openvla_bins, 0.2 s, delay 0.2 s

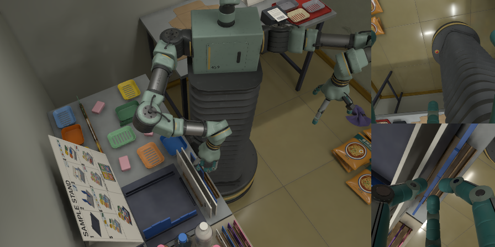R 71 185 1458, -24 67 70, 86 -20 48, 17, tips 0 -17 147, 14 9 147, -14 8 146. L 534 -60 1293, 4 57 82, -67 62 -40, 142, tips 0 82 147, 71 -41 147, -71 -41 147. Base. Camera 1419, -4 -58 -82

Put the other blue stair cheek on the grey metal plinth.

127 128 129 128 128 128 32 128 128 128 128 128 128 128 128 128 128 128 128 128 128 128 255 128 128 128 128 128 128 128 128 128 128 128 128
